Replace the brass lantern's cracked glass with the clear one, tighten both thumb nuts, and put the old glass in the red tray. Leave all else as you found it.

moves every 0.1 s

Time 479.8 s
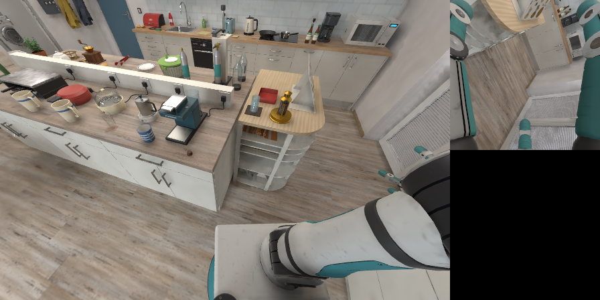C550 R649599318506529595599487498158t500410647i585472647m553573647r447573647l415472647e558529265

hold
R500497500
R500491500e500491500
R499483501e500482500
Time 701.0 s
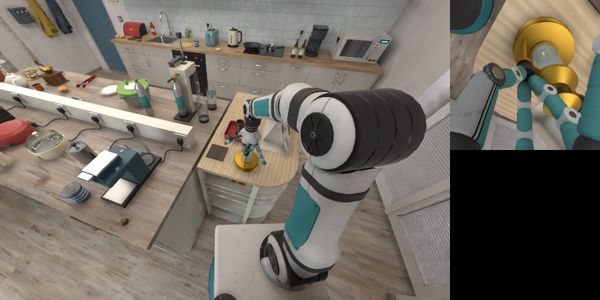C550 R527645380501600502550498587006t500489647i611464631m507508647r493509647l389464631e540531292

R502499499500448499500
R502499499500449498500
R501499499500449498500
R501499499499448499500
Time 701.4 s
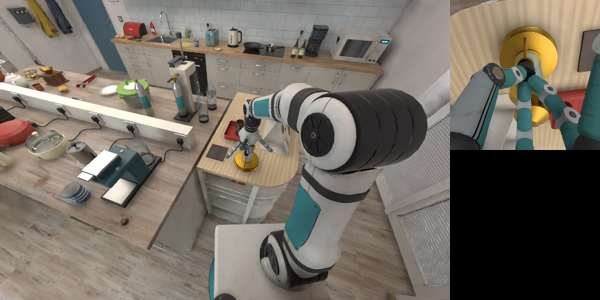C550 R527645380501600503474498596006t500489647i611464631m507508647r493509647l389464631e540531291

R501499499499448499500
R501499499500448499500
R501499498500448499500
R501499498500448499500
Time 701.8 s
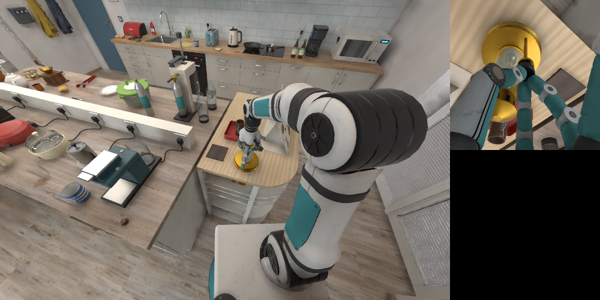C550 R527644380501600502413500549006t500489647i611464631m507508647r493509647l389464631e541531291

R501500499500448499500
R501500499500448498500
R501499499500448498500
R501499499499448499500
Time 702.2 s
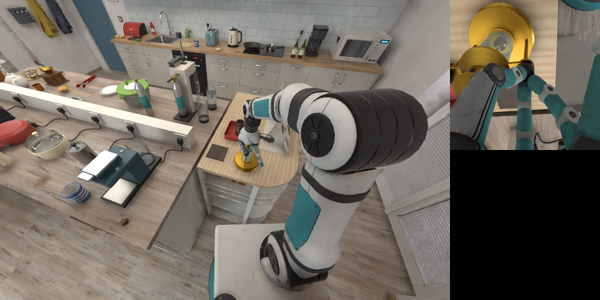C550 R527645380501600503402502481006t500489647i611464630m507508647r493509647l389464631e540531291

R502499499499448499500
R502499499500448499500
R501499498500448499500
R501499498500448499500
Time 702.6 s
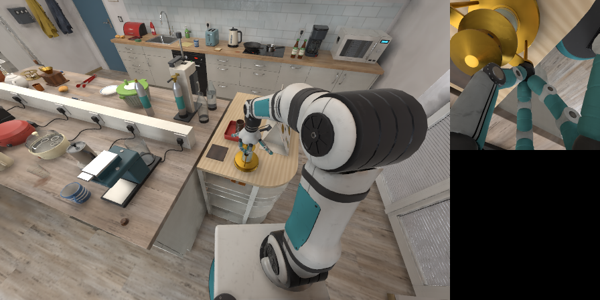C550 R527645380501600502453502412006t500489647i611464630m507508647r493509647l389464631e541531291

R501501499500455499500
R501507499500475499500
R501510499500499500500
R501510499500525501500
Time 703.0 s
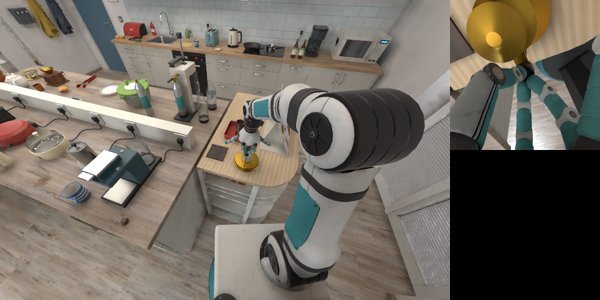C550 R527645381501600503490503401005t500489647i611464630m507507646r493507646l389464631e540531293

R501509500500545501500m499502500r501501500
R502509500500552501500r502502501
R502509500500553501500
R502509500500554501500m498502501
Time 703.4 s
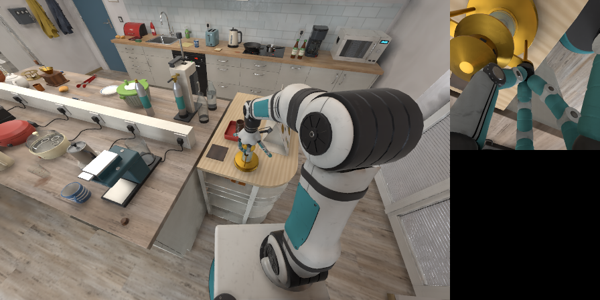C550 R527646381501600503427502431005t500490646i611464630m508507646r494508646l389464631e540531293

R502509499500554501500
R502509499500553501500m497503501
R502509499500553501500
R502509498500554501500m497503501r500502501
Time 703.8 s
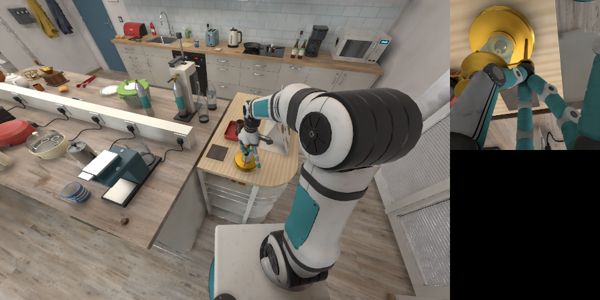C550 R527645381501600503400501504004t500490646i611464630m508507646r494508646l389464631e540531293

R502509498500554501500m496504501
R502509498500553501500t500499501
R502509498500553502500
R502509498500553502500t500498501r501502501
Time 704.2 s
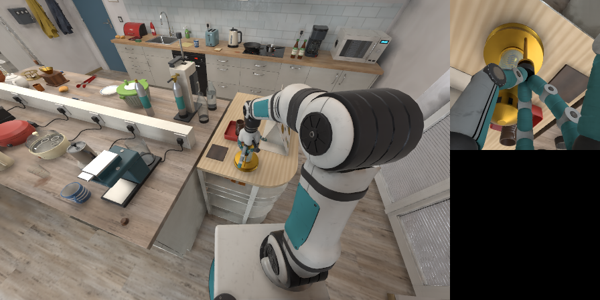C550 R527646381501600503433498574004t500491646i611464630m507508646r494508647l388464631e540531293

R501509498499553501500m496504501
R501509499499553501500
R502509499500554501500t500497502m497503501
R502509499500554502500m498502501
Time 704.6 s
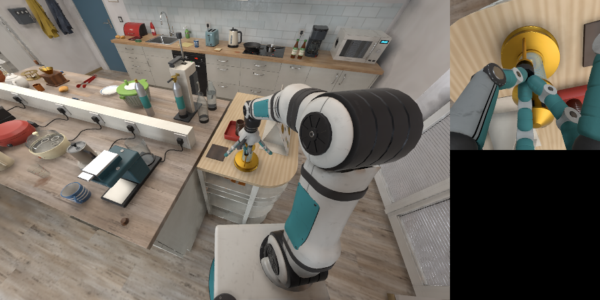C550 R527646381501600503505497600004t500491646i612464630m507508646r494508646l388464631e540531293

R502509498500553502500t500496502m499501500r500503501
R502509498499553501500
R501509499499554501500m499501500
R501509498500554502500
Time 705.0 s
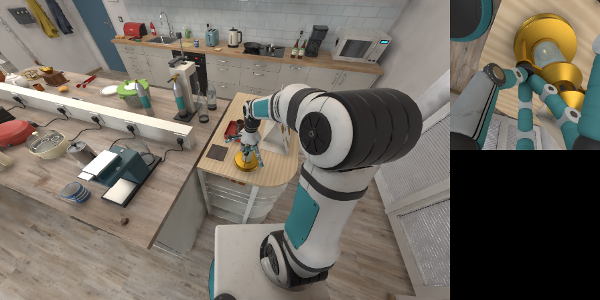C550 R527646381501600503575497566003t500491646i612464630m507507646r495508646l388464630e540531293

R501509498500553502500t500495503
R501509499500553502500r499502502
R501509499500554502500t500494503r498502502
R501509499500554501500
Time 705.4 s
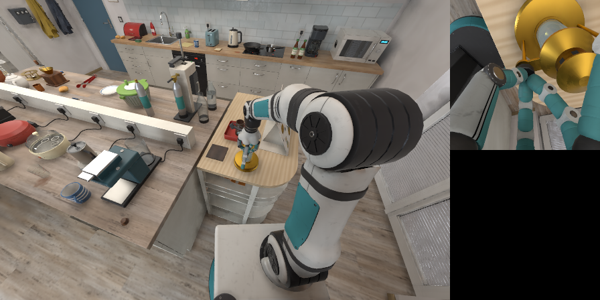C550 R527646381501600503600499503003t500491646i612464630m508506646r495509646l388464630e540531293

R501509499500553501500r498502503
R501509499500553502500t500494504
R501509499500553502500t500493504r497503503
R501509499500552501500m499503501
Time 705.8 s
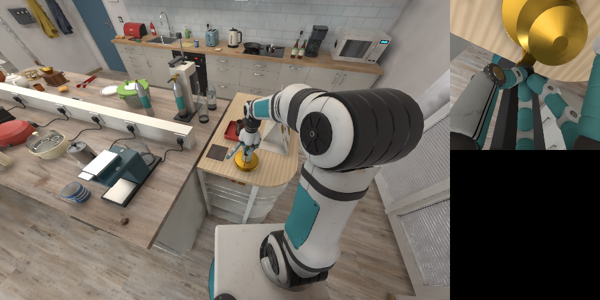C550 R527646381500600503565502424003t500490646i612464630m508506646r495508646l388464630e540531293

R501504500500536500500r496504503
R501498500500515500500
R501496499l498499498
Rt500499500r500501500
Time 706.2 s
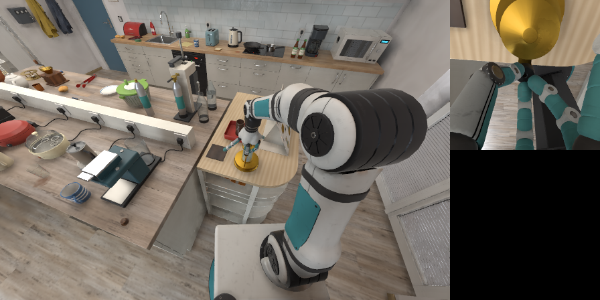C550 R527645380501600503538502408011t500484649i612464630m507509647r492510648l388464630e541531291

Rt500504498m499500500r502498498
R501499499t500505497l500500499
R501499499500499500500
R501499499500482500500
